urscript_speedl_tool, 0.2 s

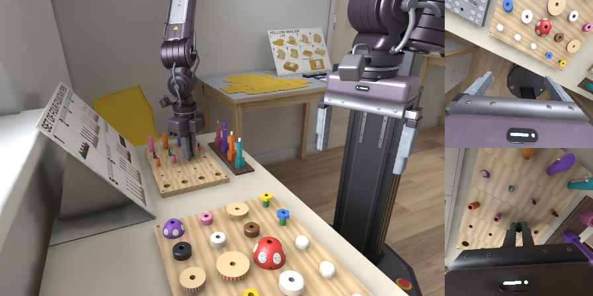R -112 375 789, 0 100 0, 57 0 82, 11. L 207 206 417, 0 100 0, -69 0 73, 110. Camera 1133, -1 42 91, 100 3 0

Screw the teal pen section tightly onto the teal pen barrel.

speedl(in_tool([-0.015, 0.006, -0.199, 0.00, 0.00, 0.00]), a=5) # right
rq_move(254) # right
speedl(in_tool([0.002, 0.000, 0.001, 0.00, 0.00, 0.00]), a=5) # left
rq_move(0) # left
